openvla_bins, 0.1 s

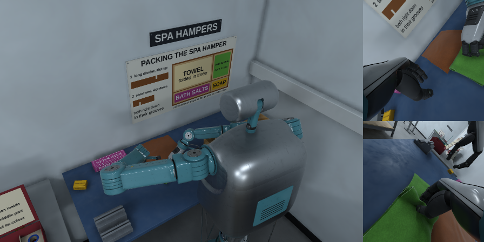R -39 273 1598, -2 80 60, -85 29 -43, 7, tips 16 38 123, 21 59 125, 4 60 125. L -214 247 1460, -2 80 59, 32 57 -76, 30, tips 15 -24 125, 21 -69 125, 4 -70 125. Base. Camera 1200, 2 -80 -60

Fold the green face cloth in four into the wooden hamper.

128 121 123 128 130 128 0 128 128 128 128 128 128 128 128 128 128 128 128 128 128 128 80 128 128 128 128 128 128 128 128 128 128 128 128
